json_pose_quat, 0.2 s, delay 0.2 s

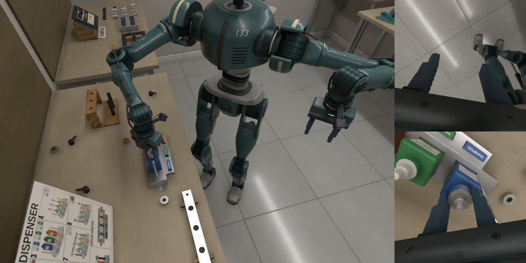R 501 -112 955, -1 0 -100, 0 100 0, 32. L 258 410 1109, 0 -1 -100, 0 -100 1, 60. Base. Camera 883 329 1687, -57 -35 -74, -50 87 -2
{"right": {"position": [0.501, -0.112, 0.955], "rotation": [0.004, 0.002, -1.000, -0.001], "gripper": 0.032}, "left": {"position": [0.258, 0.410, 1.109], "rotation": [0.003, 1.000, 0.001, -0.001], "gripper": 0.060}, "base": [0.000, 0.000, 0.000]}

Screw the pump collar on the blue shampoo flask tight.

{"right": {"position": [0.501, -0.112, 0.954], "rotation": [0.003, -0.389, -0.921, -0.002], "gripper": 0.031}}
